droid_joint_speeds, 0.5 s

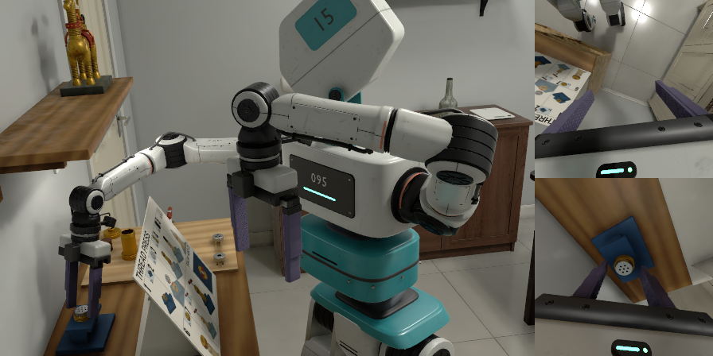R joints 89 56 -95 80 89 -69 4, 584 -363 81, 24 9 -97, -33 94 0, 67. L joints 137 34 -107 94 -51 99 -123, 411 159 359, 0 0 -100, 0 100 0, 128. Torso joints 383. Base. Camera 892 840 810, -55 -76 -35, -80 60 -6

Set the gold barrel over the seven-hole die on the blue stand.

[0.05, 0.11, 0.02, 0.08, 0.00, -0.10, 0.05, 0.48, 0.00, 0.00, 0.00, 0.00, 0.00, 0.00, 0.00, 0.00, 0.000, 0.000, 0.000, 0.000]
